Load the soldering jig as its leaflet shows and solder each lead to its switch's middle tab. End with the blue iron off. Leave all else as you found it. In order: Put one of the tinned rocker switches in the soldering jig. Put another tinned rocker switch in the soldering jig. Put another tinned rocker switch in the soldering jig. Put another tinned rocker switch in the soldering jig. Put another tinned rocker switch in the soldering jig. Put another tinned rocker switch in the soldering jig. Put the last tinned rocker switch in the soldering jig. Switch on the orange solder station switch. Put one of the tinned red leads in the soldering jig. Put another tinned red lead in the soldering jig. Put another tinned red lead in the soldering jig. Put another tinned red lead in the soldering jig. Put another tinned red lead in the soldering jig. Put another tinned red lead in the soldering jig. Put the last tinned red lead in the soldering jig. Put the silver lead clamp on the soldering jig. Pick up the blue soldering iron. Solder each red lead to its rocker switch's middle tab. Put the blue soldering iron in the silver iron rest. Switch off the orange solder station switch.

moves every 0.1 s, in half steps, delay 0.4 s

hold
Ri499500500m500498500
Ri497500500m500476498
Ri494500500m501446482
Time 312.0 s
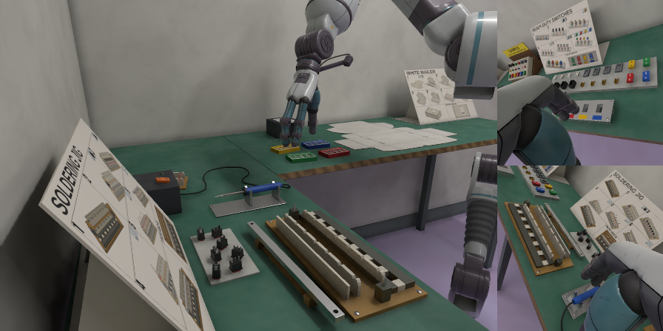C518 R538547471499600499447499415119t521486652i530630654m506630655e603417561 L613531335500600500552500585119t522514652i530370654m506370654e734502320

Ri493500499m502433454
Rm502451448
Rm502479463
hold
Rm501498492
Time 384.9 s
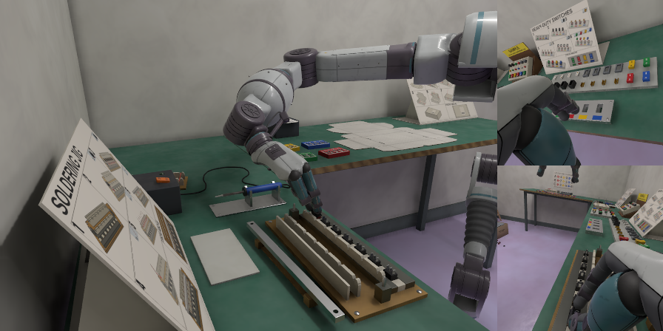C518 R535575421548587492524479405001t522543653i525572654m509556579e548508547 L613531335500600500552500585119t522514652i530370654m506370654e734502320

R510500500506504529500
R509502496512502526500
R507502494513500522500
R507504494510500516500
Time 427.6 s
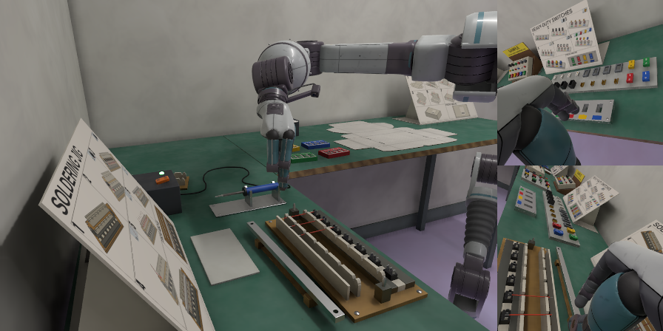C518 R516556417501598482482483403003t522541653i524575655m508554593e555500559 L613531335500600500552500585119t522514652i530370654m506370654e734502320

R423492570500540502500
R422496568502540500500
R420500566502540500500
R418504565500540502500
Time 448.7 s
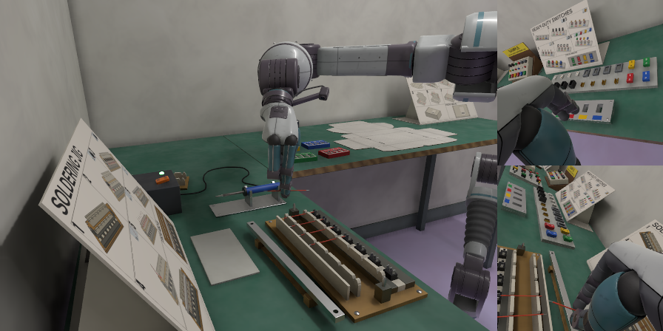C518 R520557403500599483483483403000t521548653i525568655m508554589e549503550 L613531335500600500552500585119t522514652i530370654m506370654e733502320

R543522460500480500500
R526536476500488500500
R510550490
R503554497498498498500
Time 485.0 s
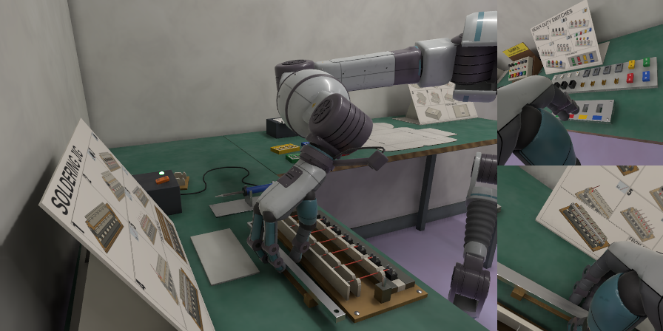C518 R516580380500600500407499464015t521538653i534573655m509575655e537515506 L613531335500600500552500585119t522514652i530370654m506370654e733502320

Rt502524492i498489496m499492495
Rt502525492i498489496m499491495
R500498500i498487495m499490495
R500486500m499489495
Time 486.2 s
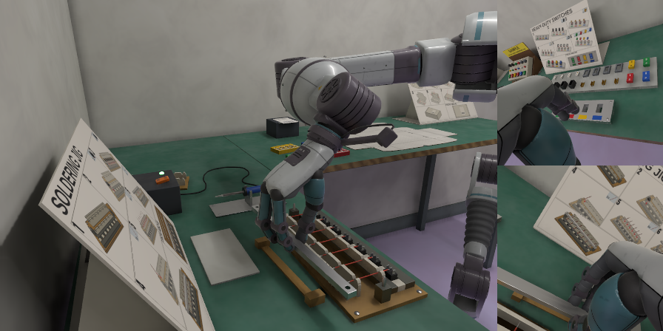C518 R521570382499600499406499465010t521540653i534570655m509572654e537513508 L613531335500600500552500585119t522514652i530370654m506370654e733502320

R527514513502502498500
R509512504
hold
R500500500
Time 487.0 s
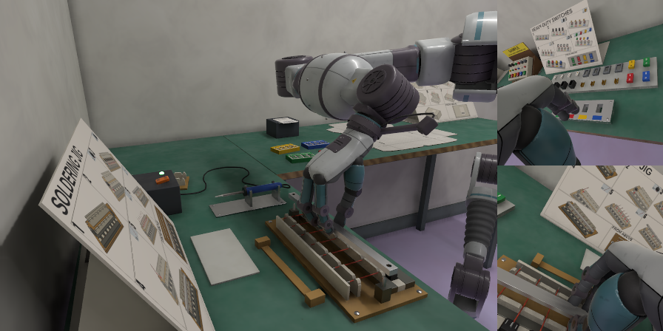C518 R539569391500600500405500469010t521540653i534570655m509572654e538512513 L613531335500600500552500585119t522514652i530370654m506370654e733502320

R500512500
R498510500
R496510499
R496510499
R498510498
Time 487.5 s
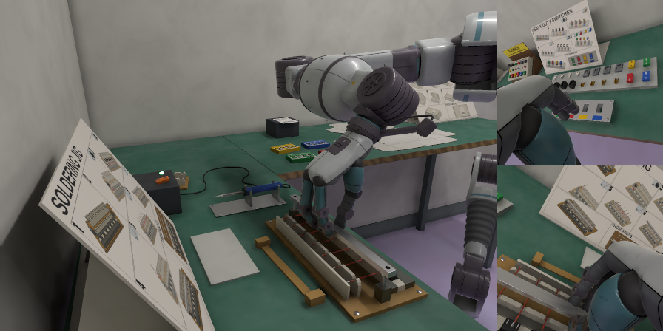C518 R539570391500600499404500471010t521540653i534570655m509572654e538513513 L613531335500600500552500585119t522514652i530370654m506370654e733502320

R498508498
R500506500
hold
hold
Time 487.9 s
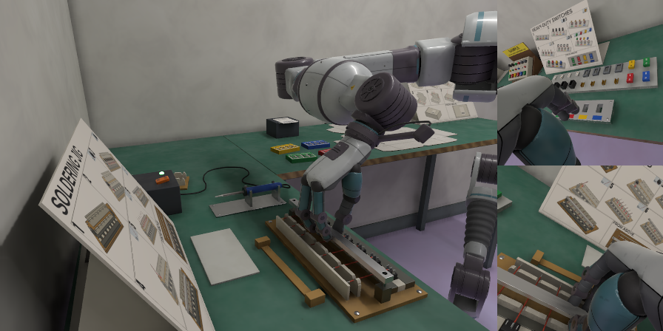C518 R538573391500600499404500472010t521540653i534570655m509572654e538513513 L613531335500600500552500585119t522514652i530370654m506370654e733502320

Rt503518495i498491497m500492497
Rt501506498i499497499m500497499
Rt500499500i500501500m499500500
Rm499501500
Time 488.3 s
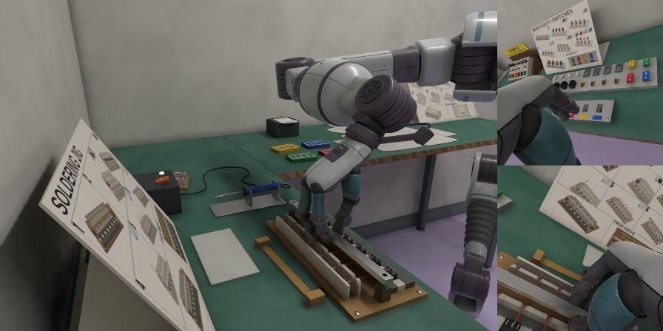C518 R538573391501600499404500472010t521540653i534570655m509572654e538514513 L613530335500600500552500585119t522514652i530370654m506370654e733502320

Rt500499500i500501500
Rm500501500
Rt500498500i500503500m500503500
Rt500494500i500508500m501507500
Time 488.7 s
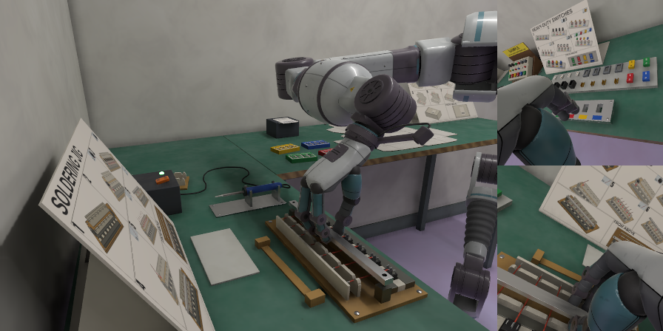C518 R538573391501600499404500472013t521538653i534571655m508573655e538514513 L613531335500600500552500585119t522514652i530370654m506370654e733502320

Rt500491500i500513500m501510500
Ri500511500m501509500
Rt501497500i500508500m500506500
Rt501500500i500508500
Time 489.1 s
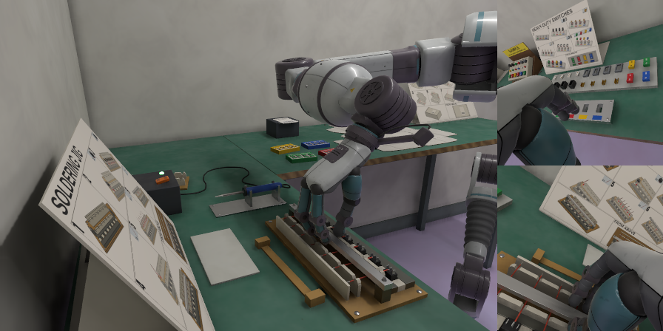C518 R538574391500600499404500472017t521537653i534573655m508575655e538514513 L613530335500600500552500585119t522514652i530370654m506370654e733502320

Ri500508501
Rt500501500
R498500500
R498486502500498500500i500501500m500501500
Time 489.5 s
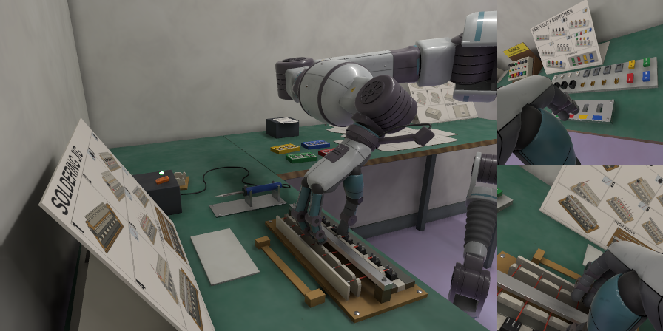C518 R538573391500600499404500471035t521529653i534583654m509585655e538514513 L613530335500600500552500585119t522514652i530370654m506370654e733502320

R496472509500492500500i500498500e502484518
R484466532500476500500i500497500e509474561
R473468557500460500500e520466602
R465478575500446500500
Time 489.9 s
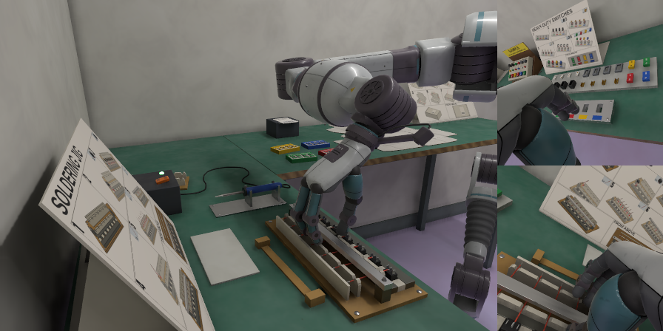C518 R538573391500600499404500471036t521530653i534589655m509585654e538514513 L613531335500600500552500585119t522514652i530370654m506370654e733502320

R462488582500440500500
R459492584500438498500
R459494584500438498500
R460494580498440498500
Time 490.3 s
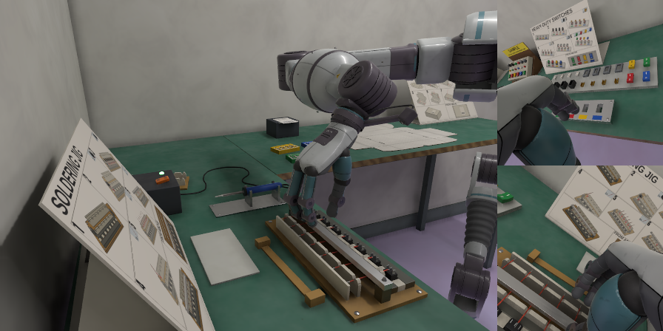C518 R533566401500600500415500447035t521530653i534586655m509586655e542507531 L613531335500600500552500585119t522514652i530370654m506370654e733502320

R461494576498444498500
R462494573500446498500
R464496571500448500500
R464496569500448500500
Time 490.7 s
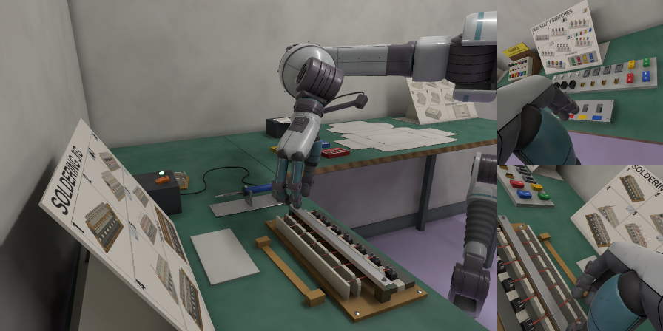C518 R526565417500600500443500418035t521530653i534586655m509586655e550503551 L613530335500600500552500585119t522514652i530370654m506370654e733502320

R462496571500446498500
R462494571500446498500e509504512
R464496571502446500500e503512505
R469498564502450500500e500506500
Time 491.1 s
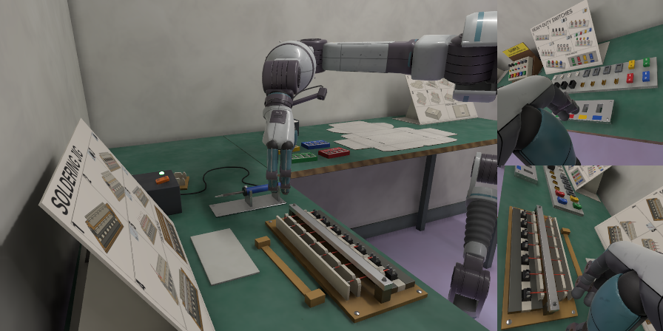C518 R519564432499600500479500402035t521530653i534586655m509586655e558499564 L613531335500600500552500585119t522514652i530370654m506370654e733502320

R477508546502464498500e494504493
R487514525502480498500
R494512509
R499506504502498500500
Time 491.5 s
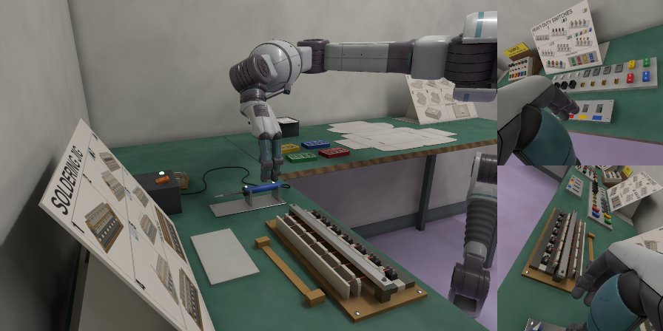C518 R511563447499600500518500402035t521530653i534586655m509586655e561499568 L613530335500600500552500585119t522514652i530370654m506370654e733502320

hold
hold
R500514500
R500528500
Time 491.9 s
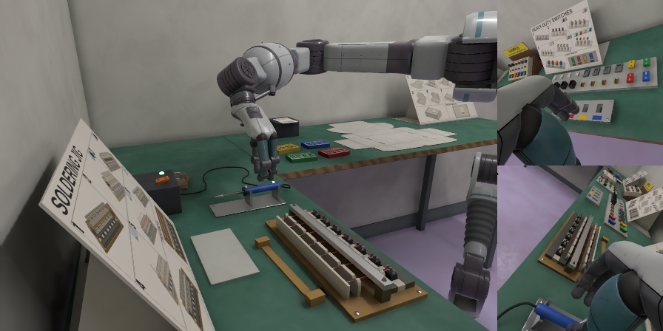C518 R509565452500600500531500405035t521530653i534586655m509586655e560499567 L613531335500600500552500585119t522514652i530370654m506370654e733502320

R500538500
R500540500
R500536500
R500528500
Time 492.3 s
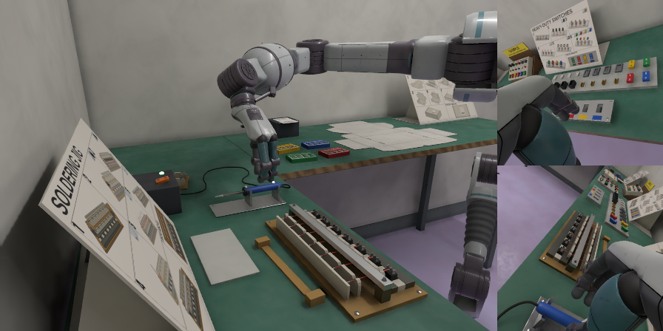C518 R509567452500600500531500405035t521530653i534586655m509586655e560499567 L613530335500600500552500585119t522514652i530370654m506370654e733502320

R500516500
hold
hold
hold
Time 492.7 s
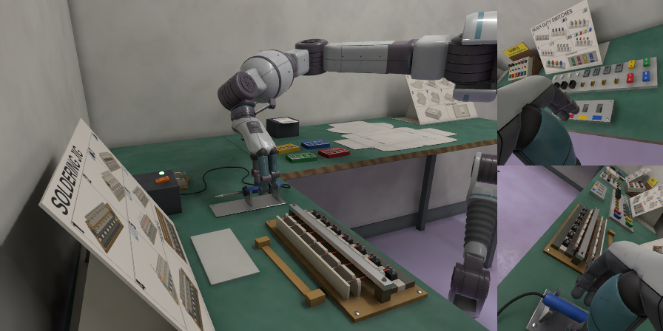C518 R509574452500600500531500405035t521530653i534586655m509586655e560500566 L613531335500600500552500585119t522514652i530370654m506370654e733502320

Rt500503500i500495500m500496500
Rt500505500i500494500m500495500
Ri500494500m500495500
Rt500504500i500494500m500495500
Rt500504500i500494500m500495500
Rt500504500i500494500m500495500
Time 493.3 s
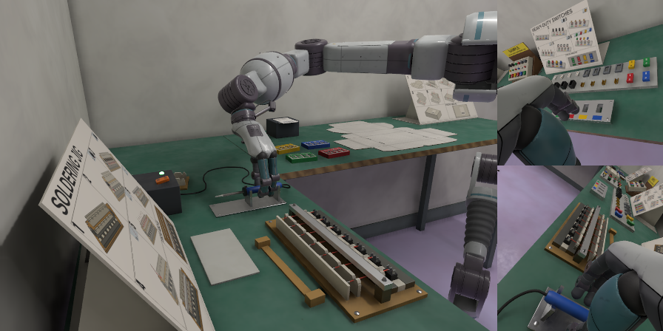C518 R509576452500600500531500405032t521532653i534583655m509584655e559500566 L613531335500600500552500585119t522514652i530370654m506370654e733502320

Rt500504500i500493500m500495500
Rt500504500i500493500m500495500
Rt500501500i500497499m500499500
Rt501512496i499493497m500495497
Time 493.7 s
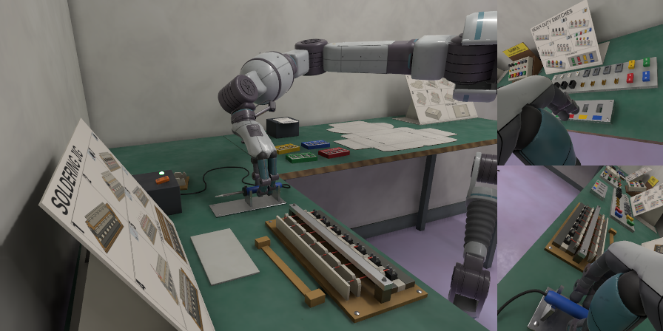C518 R509576452500600500531500405021t522536653i534577655m509578655e559500566 L613531335500600500552500585119t522514652i530370654m506370654e733502320

Rt502524491i497488494m499490494
Rt503532487i496483493m499486493
R500490502
R500474500m499486494
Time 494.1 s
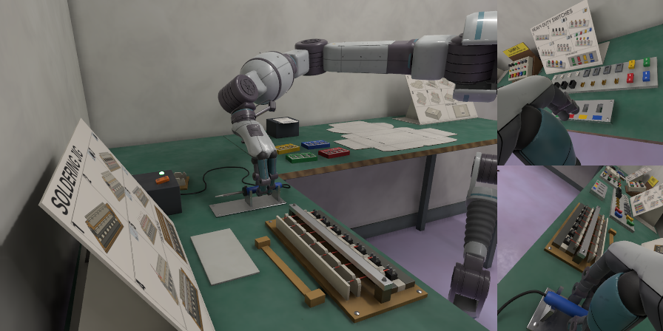C518 R509576452500600500531500405015t522538654i534572656m509574655e559500566 L613531335500600500552500585119t522514652i530370654m506370654e733502320

R509460492
R522454479501498496500
R539456463505496493500
R554466446506494489500
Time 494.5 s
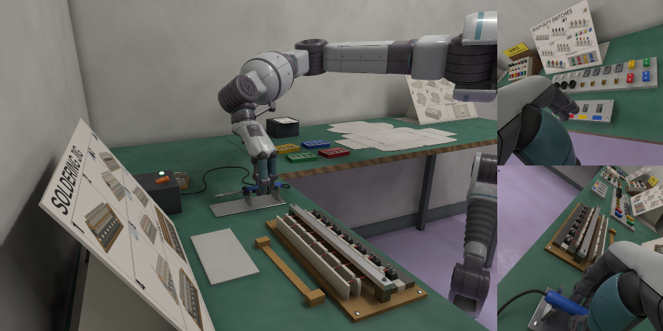C518 R509575452500600500531500405012t521541652i533572655m509574654e559500566 L613531335500600500552500585119t522514652i530370654m506370654e733502320

R565476433507492486500
R569484430507492486500
R573486429507492486500
R575488429507494486500
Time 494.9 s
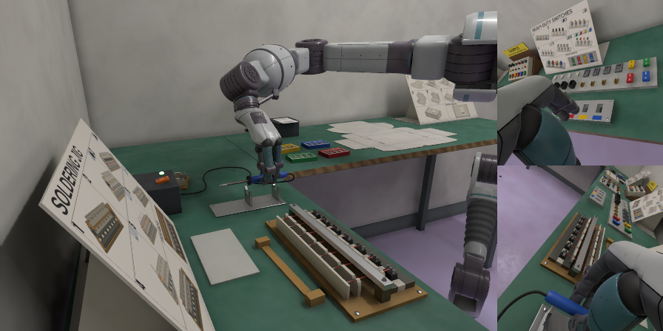C518 R514566448502600501533500405011t521541652i533572655m509574654e559499565 L613530335500600500552500585119t522514652i530370654m506370654e733502320

R575488429507492486500
R574488427507492486500
R574488427507492486500e467510431
R574488427507492486500
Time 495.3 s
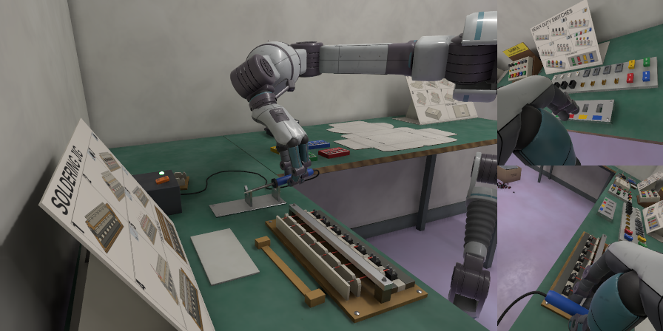C518 R528562434512599507538502408011t521541652i533572655m509574654e552501555 L613531335500600500552500585119t522514652i530370654m506370654e733502320

R574486427507494486500
R575490429507494484500
R575490429507492484500
R573488429507492486500e480508416
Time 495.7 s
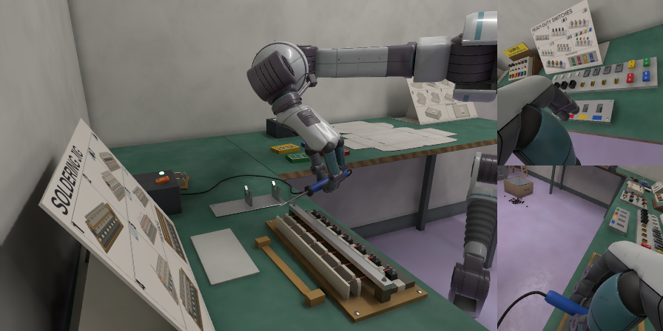C518 R545560419521597514544503410011t521541652i533572655m509574654e545504541 L613531335500600500552500585119t522514652i530370654m506370654e733502320

R572488427507492486500e483506412
R575488429507494486500e487508411
R568496436505494487500e491510420
R555508449504494489500
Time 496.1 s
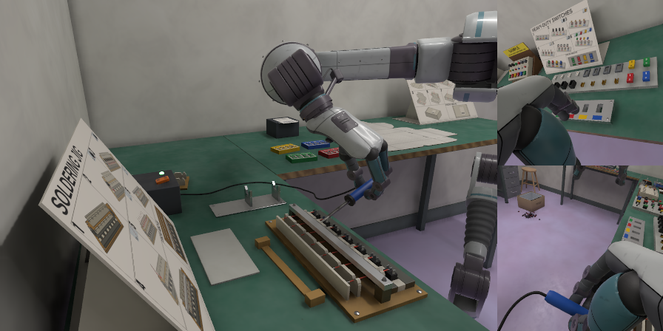C518 R561557403530593521549503413011t521541652i533572655m509574654e540507524 L613530335500600500552500585119t522514652i530370654m506370654e733502320

R536518466503496493500
R517528484
R503524497
R500512500
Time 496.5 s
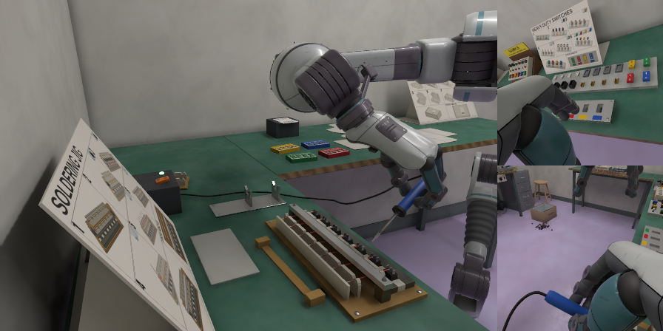C518 R577555388538588528554503416011t521541652i533572655m509574654e537509506 L613531335500600500552500585119t522514652i530370654m506370654e733502320

hold
hold
hold
hold
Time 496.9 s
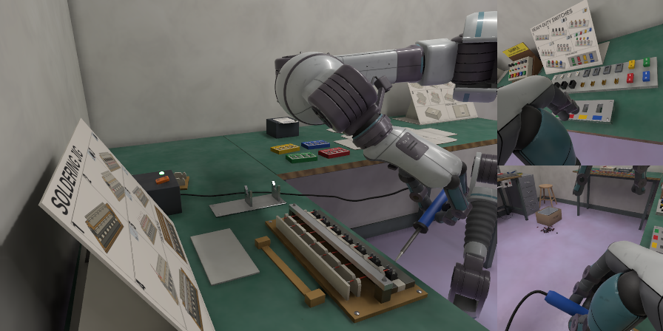C518 R581560384540587529556503417011t521541652i533572655m509574654e536512500 L613531335500600500552500585119t522514652i530370654m506370654e733502320

hold
R498506498
R493512497
R493514497
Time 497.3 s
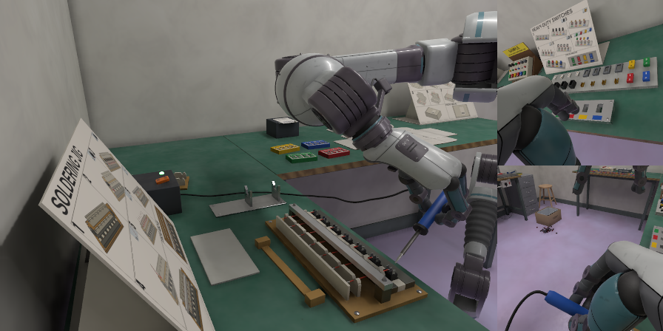C518 R581560384540587529556502417011t521541652i533572655m509574654e536512500 L613531335500600500552500585119t522514652i530370654m506370654e733502320

R494510499
R496506501
R497502505
hold
R499500504
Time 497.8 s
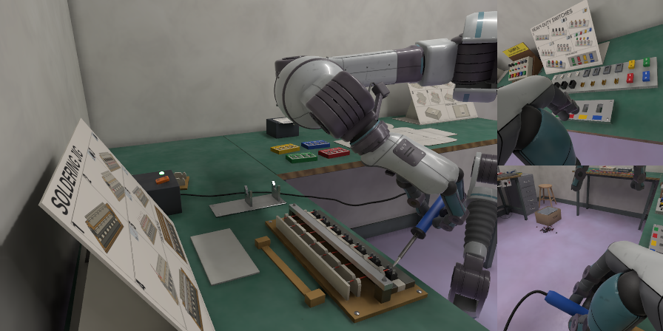C518 R580562383540587529556502417011t521541652i533572655m509574654e536513499 L613531335500600500552500585119t522514652i530370654m506370654e733502320

hold
hold
hold
R498500500
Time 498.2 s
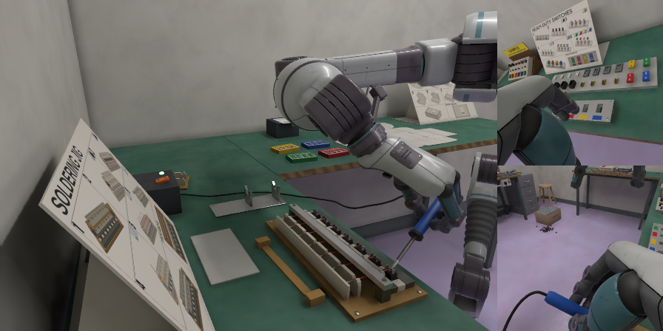C518 R580563384540587529556502417011t521541652i533572655m509574654e537513500 L613530335500600500552500585119t522514652i530370654m506370654e733502320

hold
hold
hold
hold
hold
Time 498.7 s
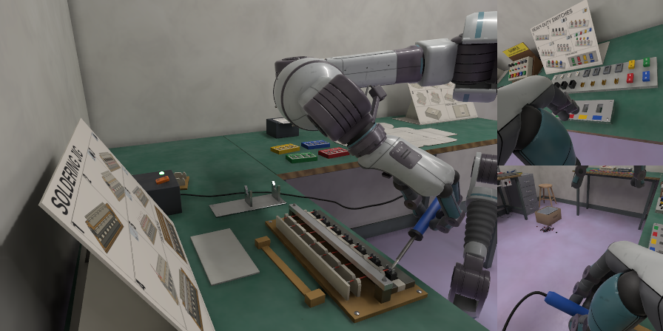C518 R580563384540587529556502417011t521541652i533572655m509574654e537513500 L613531335500600500552500585119t522514652i530370654m506370654e733502320

hold
hold
R500500500500502500500
hold
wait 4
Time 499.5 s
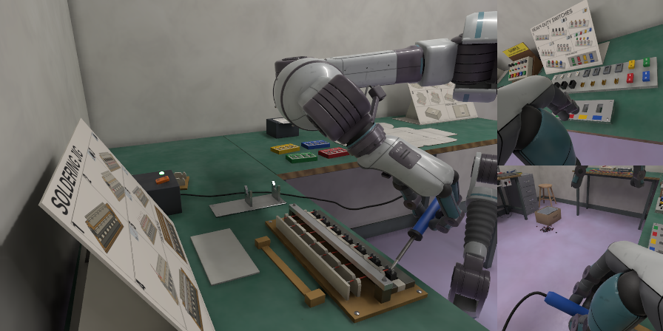C518 R580563384540587529555502417011t521541652i533572655m509574654e537513500 L613531335500600500552500585119t522514652i530370654m506370654e733502320

hold
hold
hold
Rt505529489m499485493
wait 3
R498500502
hold
hold
R500498500
R503494495
R507488494
